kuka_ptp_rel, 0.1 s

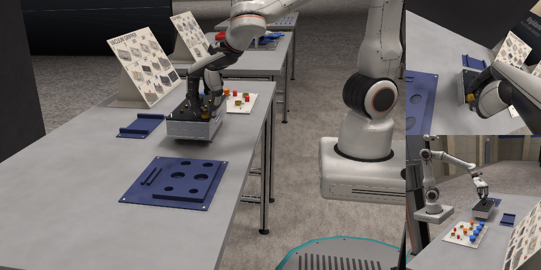R joints -29 -9 123 -57 62 64, 515 134 105, 1 0 -100, 86 -51 1, 11, tips 12 49 175, 34 82 178, 9 82 176, -14 60 79, -31 59 72. Torso joints 374. Base. Camera 250 1204 468, 23 -90 -37, -97 -23 -4

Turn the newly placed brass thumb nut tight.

PTP_REL {A1 0.05, A2 -0.03, A3 0.03, A4 0.00, A5 -0.02, A6 0.06}
GRIP(0.2)
SET_thumb({thumb_x 1.4, thumb_y 0.6, thumb_z -0.7})
